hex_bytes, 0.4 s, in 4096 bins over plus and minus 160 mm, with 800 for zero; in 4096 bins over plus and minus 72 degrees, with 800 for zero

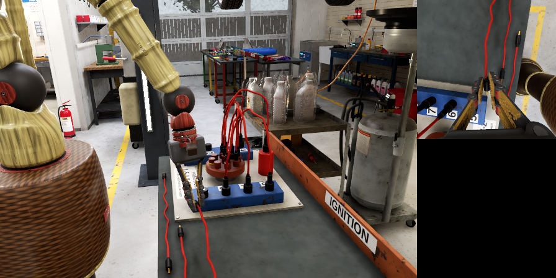R -51 453 758, 11 98 -13, -95 7 -30, 14. Base. Camera 548, -1 34 94, 100 4 0

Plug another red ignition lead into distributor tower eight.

5196C76308B79F869CFFF800800800
